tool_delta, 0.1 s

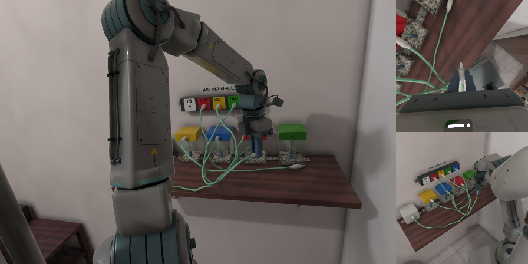R 147 323 660, 5 100 6, 41 3 -91, 13. Camera 459, -4 33 94, 99 12 0

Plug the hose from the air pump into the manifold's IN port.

R451482484499498487487
